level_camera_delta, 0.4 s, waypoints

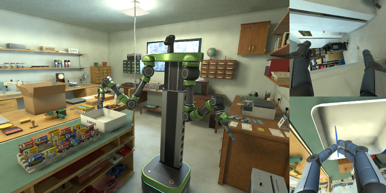R -455 396 1508, -7 96 -26, 83 -9 -55, 0, tips 0 -9 145, 12 7 146, -12 7 147. L 573 390 845, 33 31 -89, -11 95 29, 126, tips 0 75 145, 12 -74 147, -12 -74 147. Base. Camera 587, 0 22 98, 100 -1 0

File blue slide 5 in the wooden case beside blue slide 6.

R510503662497500502501t500509496i500494497m500492496 L500500500500500500500 B500500500
